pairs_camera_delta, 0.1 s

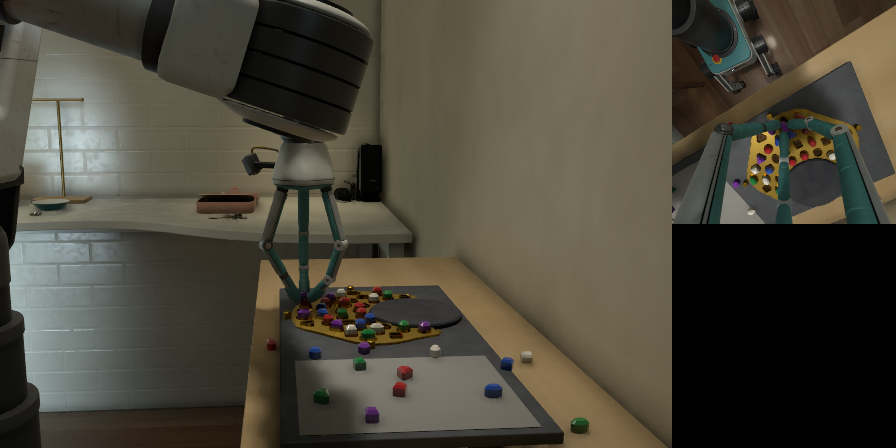R -42 92 952, 0 98 18, 83 -10 55, 11, tips 0 -12 199, 11 6 199, -9 5 199. Base. Camera 301, 0 -98 -17

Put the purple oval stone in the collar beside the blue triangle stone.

position x=+1 y=+4 z=+0 grip=-11 thumb thumb_x=+0 thumb_y=+5 thumb_z=-2 index index_x=-8 index_y=-4 index_z=-3 middle middle_x=+7 middle_y=-2 middle_z=-3 | base forward=+0 left=+0 turn_left=+0.0
